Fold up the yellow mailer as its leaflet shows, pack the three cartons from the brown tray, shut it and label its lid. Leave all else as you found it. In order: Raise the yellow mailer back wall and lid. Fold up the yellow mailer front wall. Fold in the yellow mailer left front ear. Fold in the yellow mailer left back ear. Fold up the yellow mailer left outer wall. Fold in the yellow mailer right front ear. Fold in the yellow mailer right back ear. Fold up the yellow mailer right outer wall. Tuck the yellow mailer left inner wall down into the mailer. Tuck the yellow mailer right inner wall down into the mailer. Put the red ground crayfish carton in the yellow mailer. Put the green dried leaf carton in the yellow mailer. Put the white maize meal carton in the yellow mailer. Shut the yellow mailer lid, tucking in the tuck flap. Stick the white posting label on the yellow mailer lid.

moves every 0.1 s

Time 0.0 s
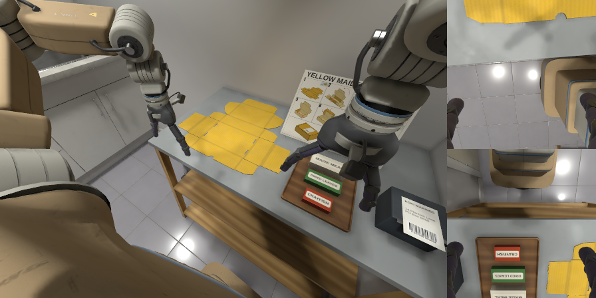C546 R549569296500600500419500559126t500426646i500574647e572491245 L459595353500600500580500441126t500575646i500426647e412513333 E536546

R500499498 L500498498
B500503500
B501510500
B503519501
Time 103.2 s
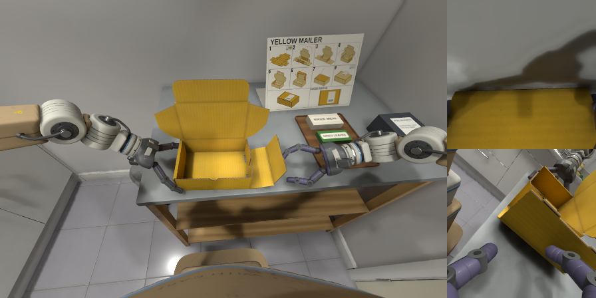C552 R549609320408539499473439574053t500465646i500534646e634548273 L469615326571571502498500600126t500579643i500421642e385540286 E495552

R477487503521492505500
R475485505527490506500
R477487505527490506500e492501513
R486491503517494504500
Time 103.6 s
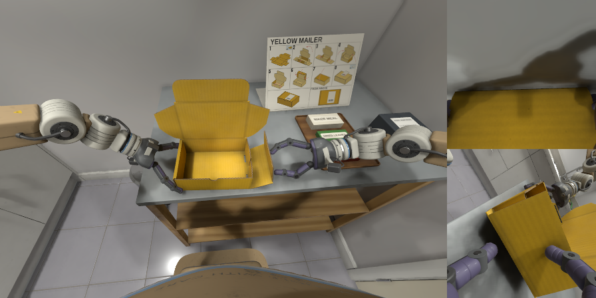C552 R540603322405532499471415544053t500465646i500534646e631548276 L469615326571571502498500600126t500579643i500421642e385539286 E495552

hold
R499498499501500500500
hold
R498499499502499500500
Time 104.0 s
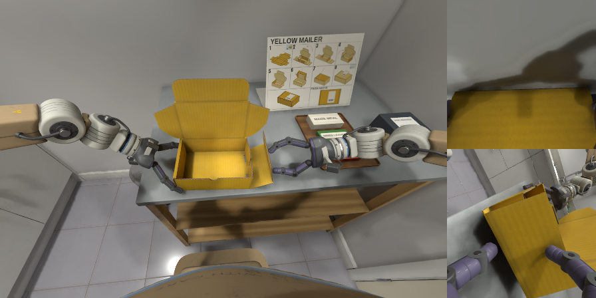C552 R539602322405532499471414542053t500465646i500534646e631548277 L469615326571571502498500600126t500579643i500421642e385539286 E495552

R489497502511496502500
R478494505522493505500
R473494506527492506500
R474496506526493505500
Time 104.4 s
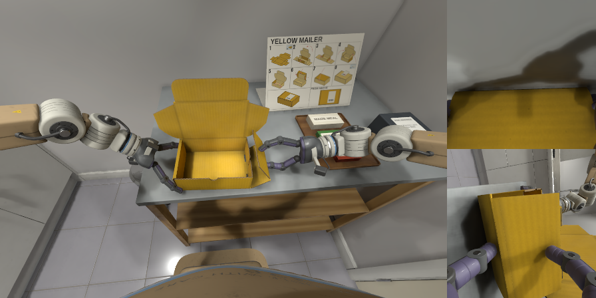C552 R531601325403526498474404510054t500464646i500535647e628550281 L469615326571571502498500600126t500579643i500421642e385539286 E495552

R481502504517496503500
R490506500
R496504499t500502499
hold
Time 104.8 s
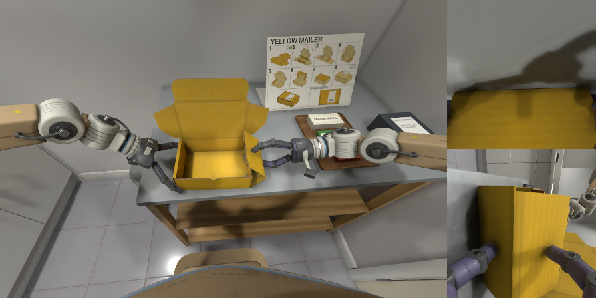C552 R527603326403524499476403499054t500465646i500535647e625553284 L469615326571571502497500600126t500579643i500421643e385539285 E495552

Ri500499500
R499499498t500501500
R498499498
R496500499500500501500i500498500
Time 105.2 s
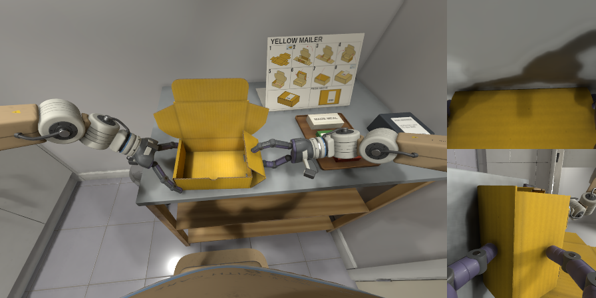C552 R527603326403524499476403499054t500465645i500535647e625553284 L469615326571571502497500600126t500579643i500421643e385539285 E495552

R494501499500500502500t500501501
R493501498499500502500
R492500498
R493499498
